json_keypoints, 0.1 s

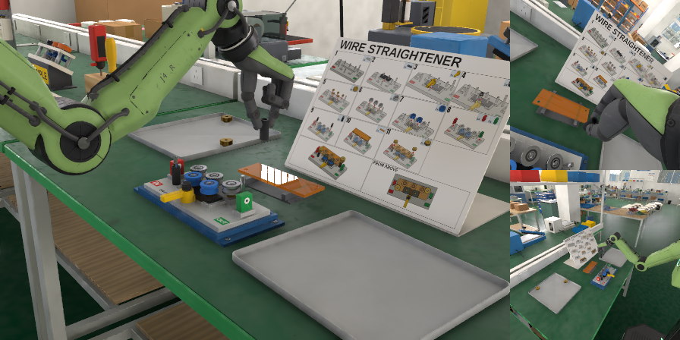R 640 -195 162, 1 0 -100, 99 -13 1, 4, tips 15 33 124, 16 58 125, 6 45 63, -10 43 56. Base. Camera 22 -894 423, 61 71 -35, 76 -65 1
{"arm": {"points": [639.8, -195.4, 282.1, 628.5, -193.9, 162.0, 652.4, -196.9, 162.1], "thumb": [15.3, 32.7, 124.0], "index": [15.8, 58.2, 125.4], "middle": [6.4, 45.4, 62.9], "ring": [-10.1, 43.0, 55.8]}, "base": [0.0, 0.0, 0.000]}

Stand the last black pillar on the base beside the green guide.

{"arm": {"points": [599.6, -199.5, 263.0, 588.9, -198.1, 143.0, 608.7, -201.2, 142.9], "thumb": [16.8, 44.0, 121.0], "index": [17.6, 47.7, 122.2], "middle": [6.3, 45.4, 62.9]}}
